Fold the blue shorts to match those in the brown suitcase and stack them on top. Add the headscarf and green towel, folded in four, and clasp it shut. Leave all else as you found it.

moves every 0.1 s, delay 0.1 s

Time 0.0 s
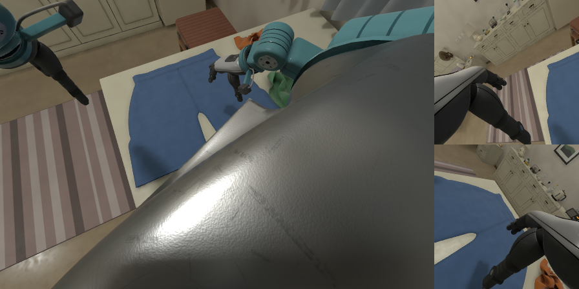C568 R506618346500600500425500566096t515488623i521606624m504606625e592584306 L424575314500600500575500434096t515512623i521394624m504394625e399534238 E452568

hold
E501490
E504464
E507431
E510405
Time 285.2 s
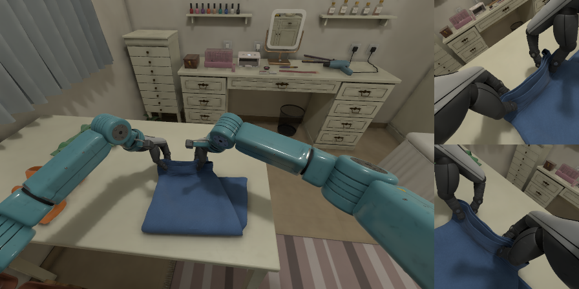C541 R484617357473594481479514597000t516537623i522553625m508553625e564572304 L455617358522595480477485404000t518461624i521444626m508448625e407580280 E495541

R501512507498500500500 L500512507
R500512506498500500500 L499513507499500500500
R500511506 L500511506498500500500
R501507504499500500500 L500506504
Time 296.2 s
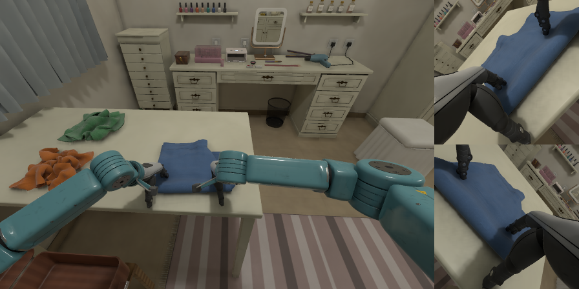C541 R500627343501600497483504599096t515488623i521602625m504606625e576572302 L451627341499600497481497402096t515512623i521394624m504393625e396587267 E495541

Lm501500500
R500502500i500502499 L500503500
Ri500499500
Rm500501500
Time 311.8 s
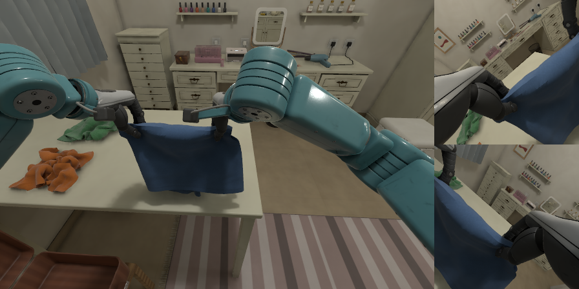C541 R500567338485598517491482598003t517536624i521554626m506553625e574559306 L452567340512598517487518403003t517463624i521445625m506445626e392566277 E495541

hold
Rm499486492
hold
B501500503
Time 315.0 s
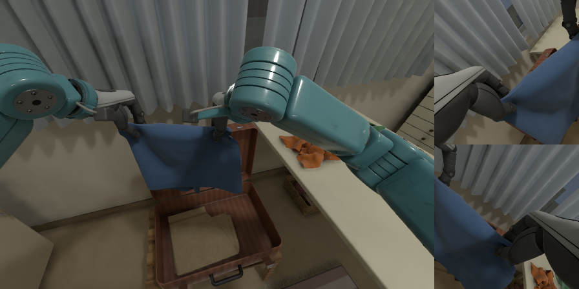C541 R500567338485598517491482598002t519536625i521553626m509553625e575559305 L452567340512598517486518403003t515463624i521445625m506444626e393566279 E495541

B501501526
B501500519
B501500512
hold
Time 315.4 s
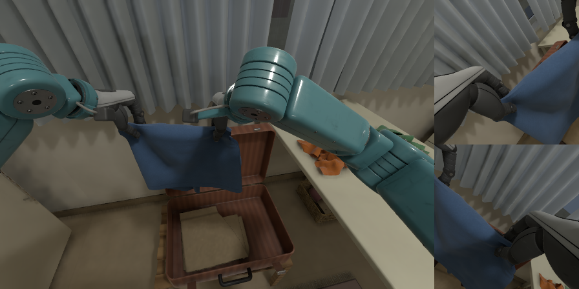C541 R500567338485597517491482598002t519536625i521553626m509553625e574560306 L452567340512598517486518403003t515463624i521445625m506444626e392566277 E495541

hold
hold
hold
hold
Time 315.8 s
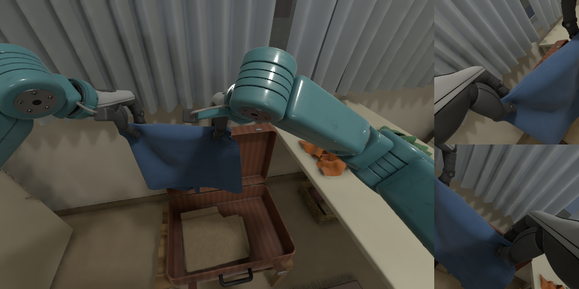C541 R500567338485597517491482598002t519536625i521553626m509553625e574560306 L452567340511598517486518403003t515463624i521445625m506444626e392566277 E495541

hold
hold
E499504
E494522
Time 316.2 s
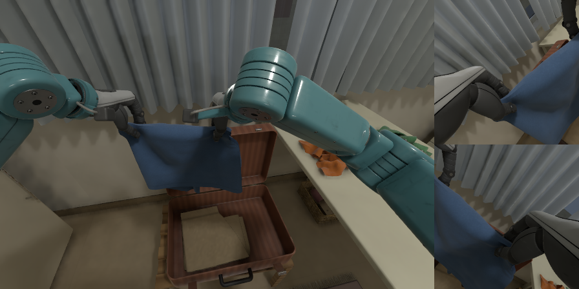C541 R500567338485597517491482598002t519536625i521553626m509553625e574560306 L452567340511598517487518403003t515463624i521445625m506444626e392566277 E495541

E486547
E481565
E482561
E489540
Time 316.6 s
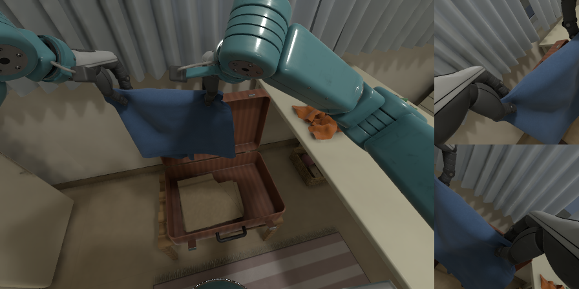C552 R494563340484597516485482597002t519536625i521553626m509553625e569556313 L445563339510598517492518402003t515463624i521445625m506444626e389562273 E492552

hold
hold
hold
hold
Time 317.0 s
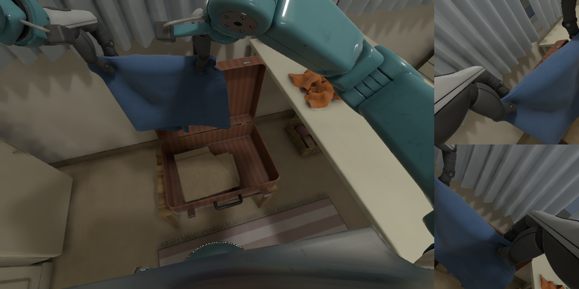C558 R491561341484597515483482597002t519536625i521553626m509553625e567554316 L443561339510598518495518402003t515463624i521445625m506444626e388561271 E490558

hold
hold
hold
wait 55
R502511507501499500500 L502511504501499500500
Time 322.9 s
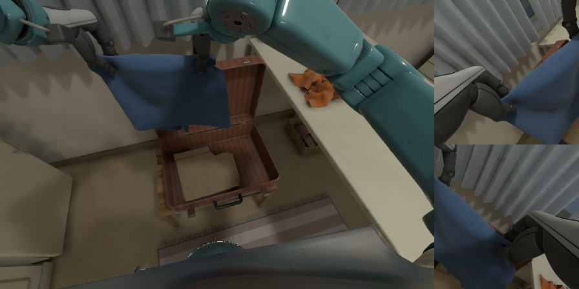C558 R491561341484597515483482597002t519536625i521553626m509553625e567554316 L442561339510598518495518402003t515463624i521445625m506444626e388561271 E490558

R503522513501497500500 L504522508501497500500
R505527517501496500500 L505527510501496500500
R505526516501496501500 L505526511501497500500
R505525516501497501500 L505526510501497500500
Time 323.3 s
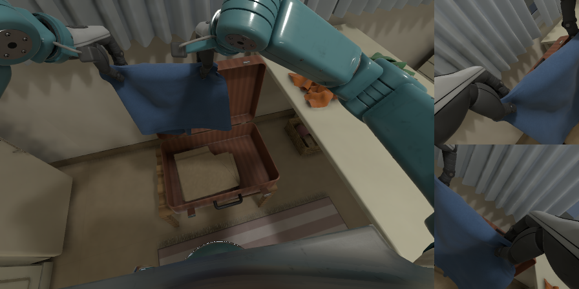C558 R492570346483597516479481596002t519536625i521553626m509553625e571559314 L444570343509598519499519402003t515463624i521445625m506444626e389565270 E490558

R504526516501497500500 L505526510502496500500
R504526516502497500500 L504526510502496500500
R505526516502496500500 L504526510501497501500
R504526516501496501500e512508493 L505526510501497501500
